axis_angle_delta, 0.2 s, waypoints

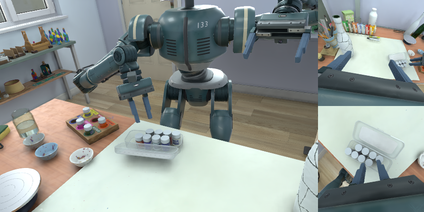R 446 -99 103, 32 27 -91, 64 -76 0, 32. L 433 265 300, 79 -30 -53, -37 -93 -3, 110. Base. Camera 1052 171 501, -83 -29 -48, -27 96 -11

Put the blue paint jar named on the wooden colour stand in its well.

right position: 2.0 4.8 -0.1; rotation: 0.00 0.00 1.00 3.5
left position: 0.0 0.0 0.0; rotation: -0.58 -0.05 -0.82 0.1
base: 0.0 0.0 0.0
